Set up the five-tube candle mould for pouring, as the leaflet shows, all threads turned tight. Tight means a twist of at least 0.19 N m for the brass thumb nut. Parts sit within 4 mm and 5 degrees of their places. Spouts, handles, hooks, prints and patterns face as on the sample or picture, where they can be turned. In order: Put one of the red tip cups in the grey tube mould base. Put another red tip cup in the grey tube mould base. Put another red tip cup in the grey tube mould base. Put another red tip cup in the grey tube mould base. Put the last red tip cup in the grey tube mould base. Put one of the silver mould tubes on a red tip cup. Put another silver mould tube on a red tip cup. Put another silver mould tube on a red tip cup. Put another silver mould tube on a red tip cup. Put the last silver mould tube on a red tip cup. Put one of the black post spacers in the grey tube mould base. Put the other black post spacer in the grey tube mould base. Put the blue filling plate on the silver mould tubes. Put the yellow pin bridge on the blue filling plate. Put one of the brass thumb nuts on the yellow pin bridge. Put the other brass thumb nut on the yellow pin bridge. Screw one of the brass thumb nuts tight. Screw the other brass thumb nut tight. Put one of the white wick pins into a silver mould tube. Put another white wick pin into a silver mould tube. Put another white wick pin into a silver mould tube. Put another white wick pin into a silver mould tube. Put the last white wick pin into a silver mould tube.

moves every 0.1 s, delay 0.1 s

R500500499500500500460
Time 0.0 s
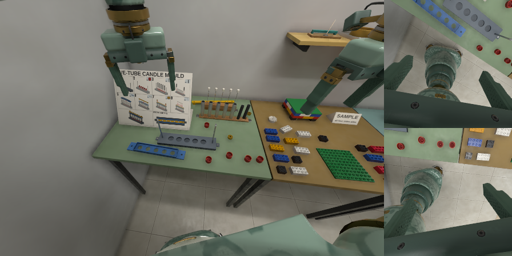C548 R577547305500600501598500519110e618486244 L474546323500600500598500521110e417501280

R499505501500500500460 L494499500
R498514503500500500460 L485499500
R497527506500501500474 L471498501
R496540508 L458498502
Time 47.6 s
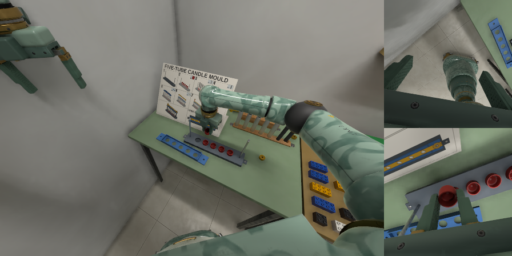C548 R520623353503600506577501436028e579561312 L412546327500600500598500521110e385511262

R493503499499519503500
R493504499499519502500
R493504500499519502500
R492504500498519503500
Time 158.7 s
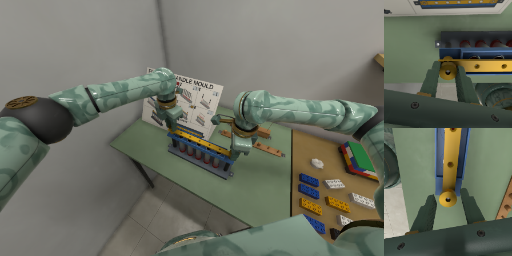C548 R539605310500600499511501599040e610554298 L480604343500600500567500426026e428544292

R500500499499443500500 L499500499499554500500
R499500500499444500500 L499501499499554500500
R499499500500444500500 L499501499499554500500
R500499499500444500500e498513497 L499501499499554500500
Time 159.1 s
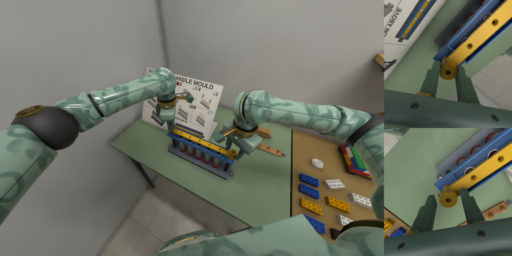C548 R539604310500600499426500568040e609560297 L480604343500600500483500401026e428550292

R500500499500444500500 L498501499499555500500
R499500500499444500500 L498501499499555500500
R499499500499444500500 L498501499499554500500
R499499499500444500500 L498501499499554500500
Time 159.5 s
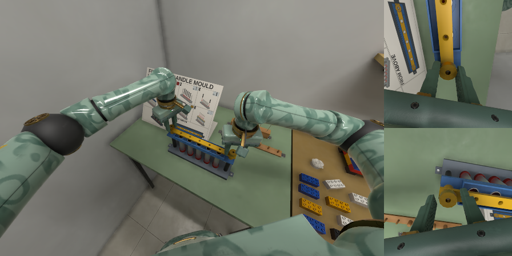C548 R539604310500600499400500491040e608565296 L480604343500600500417500444026e429555291

R499500499500444500500e495515496 L498501499499554500500
R499500499499444500500 L498501499499554500500
R499500500499444500500 L498501499499554500500
R499500500500444500500e497507498 L498501498500554500500
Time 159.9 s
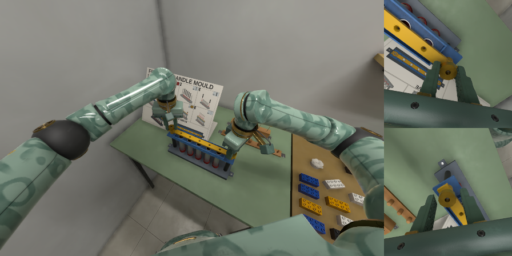C548 R539604310500600499432499427040e606569295 L480604343500600500401500511026e430557291

R499500499500444500500e499502499 L498502498500554500500
R500499499500444500500 L498502498499551500500
R500499499500444500500 L498502498499532500500
R499499499499451500481 L498502498499512500500
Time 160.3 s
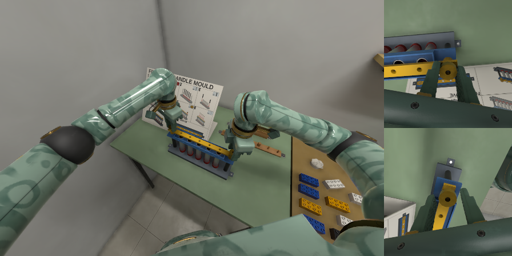C548 R539605310500600500519500402040e605574293 L480604343500600501442499582026e431562290

R499500499500490500500
R499500499501532500500
R500500500501553499500e505487505
R500500500500557499500
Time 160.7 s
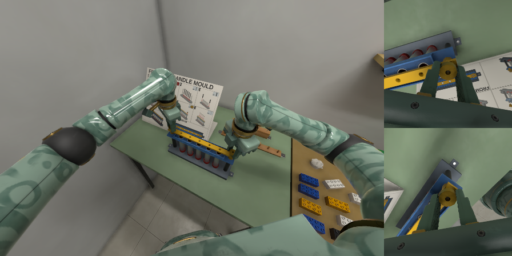C548 R539605310499600500526500404026e605573294 L480604343500600501447500585026e431562290

R500500499500557500500
R501500499501557500500
R501500499501557500500e504488502
R500500498500557500500
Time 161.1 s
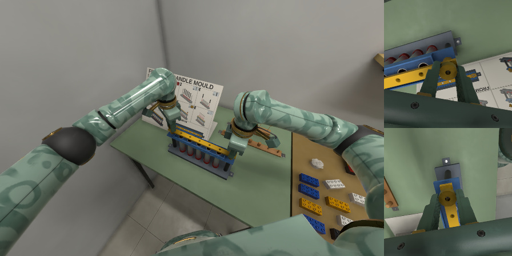C548 R539604310500600500446500416026e607566295 L480604343500600501447500585026e431562290

R500500498500556500500
R500500498500556499500
R500500498500557499500
R500500498501557499500e501490503
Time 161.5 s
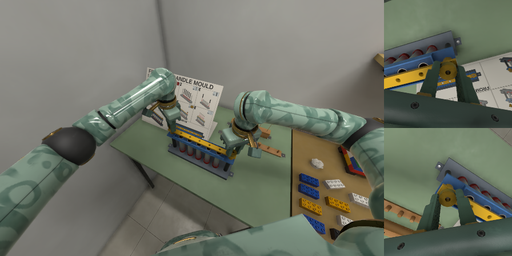C548 R539605310499600500401499484026e609561296 L480604343500600501447500585026e431562289

R499500498501556499500
R499500498500556500500
R499500498500557500500
R499500498500557500500
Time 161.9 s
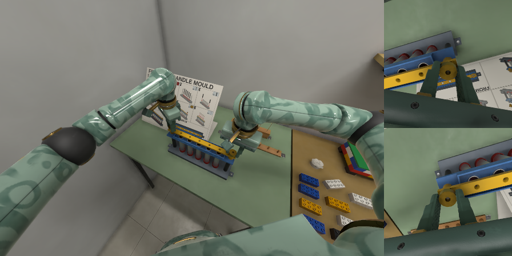C548 R539605310500600500422500562026e609557297 L480604343500600501447500585026e431562290

R499500499501556500500e501495501
R499500499501556500500
R499500499501556500500
R499500499501556500500
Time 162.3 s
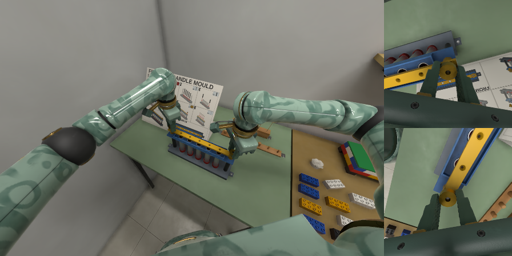C548 R539605310500600500494500600026e610553298 L480604343500600501447500585026e431562290

R499500499501556500500
R499500500501557500500
R499500500501556500500
R499499500502552500500
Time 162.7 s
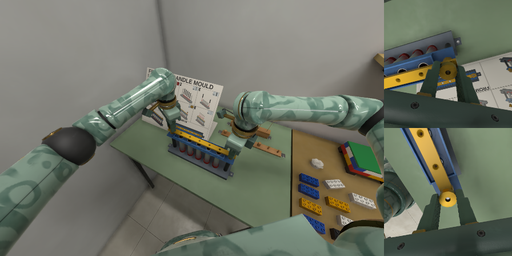C548 R539605310500600499570501572026e610549299 L480604343500600501447500585026e431562290

R500499500501533500500
R500499500501512500500
hold
hold
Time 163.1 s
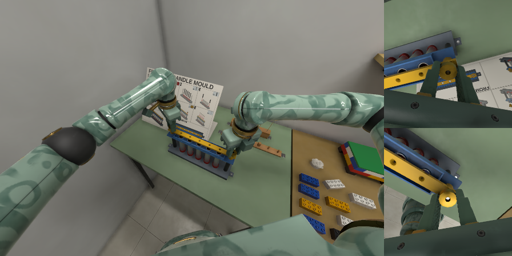C548 R539605310499600500596501529026e610547299 L480604343500600501447500585026e431562290

L499499499500500500500
hold
hold
hold
L500499499500500500500
hold
hold
hold
L500499499500500500500
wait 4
R500499500500478499514 L499500499499475501514
R500499500500455499500 L499501499499452501500
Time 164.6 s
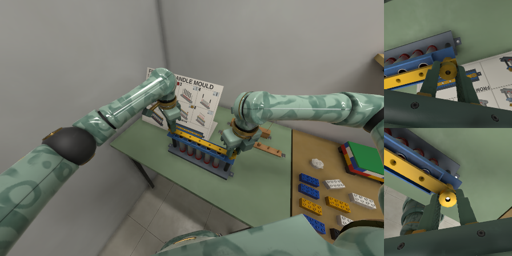C548 R539605310499600500595501533026e610547299 L480604343500600501444500583026e432561290

R499500500500446500500 L499501499500444501500
R499500499499445500500 L499500499501444500500
R500500499499445500500 L501499499501444500500
R500500499499445500500 L501499499501444500500
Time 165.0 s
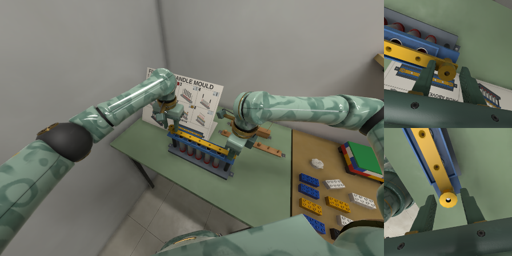C548 R539605310500600500543500590040e610550299 L480605343500600500401500515040e430557291

R500499499500445500500 L500499500500444501500
R500499499500445500500 L500500500500444500500
R500500499499445500500 L501499500501443500500
R500500500499445500500e499512498 L500499500501443500500
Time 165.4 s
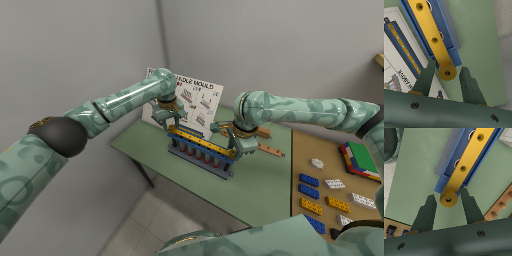C548 R539605310500600500473500596040e610553298 L480605343500600500416500445040e429555291

R500500500500445500500 L500499500500444500500
R500500499500445500500 L500500500500444500500
R500500499500446500500 L500499500500444501500
R500499499499446500500 L500499499500444500500
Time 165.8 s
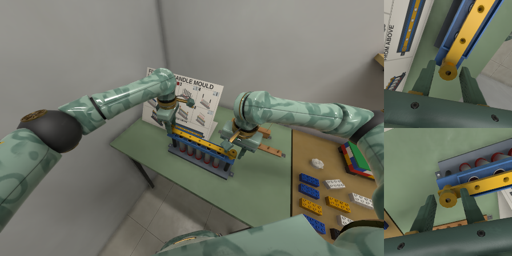C548 R539605310500600500412500547040e610557297 L480605343500600500484500401040e428550292

R500499500499445500500 L500499499501444500500
R500500500500445500500 L500499500500444500500
R500500499500445500500e497514497 L500499500500444500500e501485501
R500500499499445500500 L500499499500444500500
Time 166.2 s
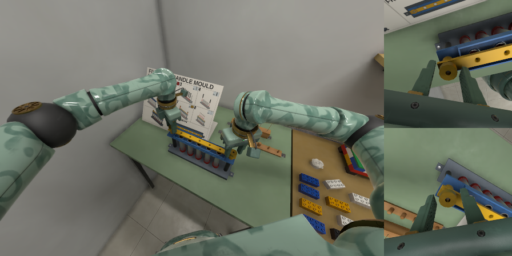C548 R539605310500600500405500468040e609561296 L480605343500600500563500422040e428546292

R500500500499446500500 L500499499501444500500
R499500500500446500500 L500499500501444500500
R499500500500445500500 L500499500500445500500
R500499499499445500500e495515496 L500499499500444500500
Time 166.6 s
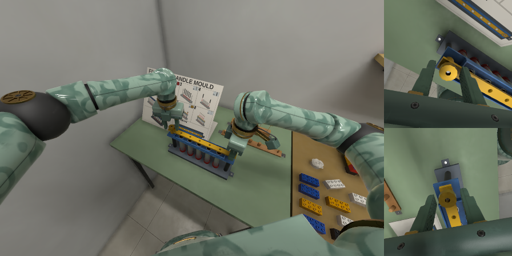C548 R539605310500600500458500409040e608566295 L480605343500600501600500495040e429540293

R500499499499445500500 L500499499500444500500
R500500499500453500481 L500499499500452500481
R500500500500491500500 L500499500500490500500
R500500500500532500500 L500500500500532500500
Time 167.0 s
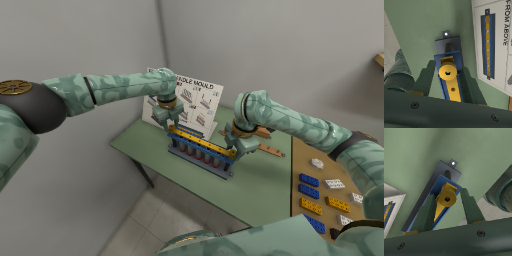C548 R539605310500600500536500407026e606572294 L480605343500600500573500569027e430536293

R500500499501553500500 L500500500500553500500
R500500499501557500500e504488503 L500500499500556500500
R501500499500557500500 L500500499499556500500
R501500499500557500500 L500500499499556500500
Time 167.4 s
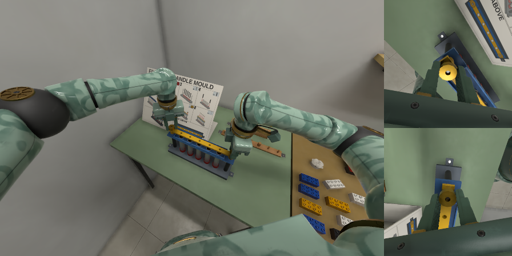C548 R539605310500600500463500407026e608566295 L480605343500600500600500502026e429541293

R501500498501557499500 L500500499499557500500
R501500498501556499500 L500500499500556500500
R501500498501556500500e502491502 L499500499500556499500e499509499
R500500498501557500500 L499501499499556499500
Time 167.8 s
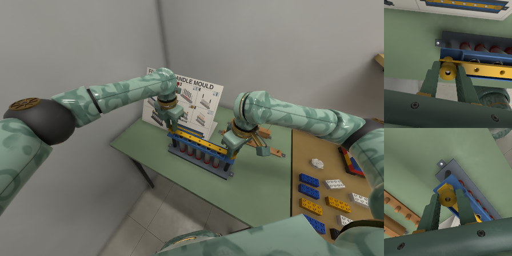C548 R539605310500600500410500455026e609562296 L480605343499600500575500434026e428545292

R500500498500557500500 L499501499499556500500
R500500498500556500500 L499501499500556500500
R500500498500556500500 L499501499500557500500
R500500498500556500500 L499501499499556500500
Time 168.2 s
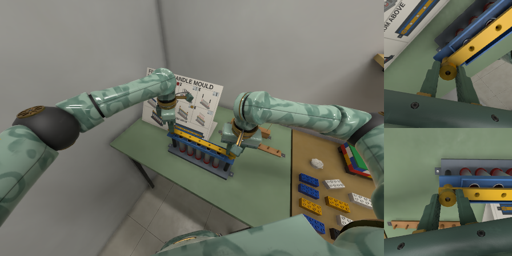C548 R539605310500600500407500537026e609557297 L480605343500600500502500400026e428549292

R500500498500557500500 L499501499499556500500
R499500498501557500500 L499501499499556500500
R499500498501556500500e500494502 L499501499499556500500
R499500499501556500500 L499501499499556500500
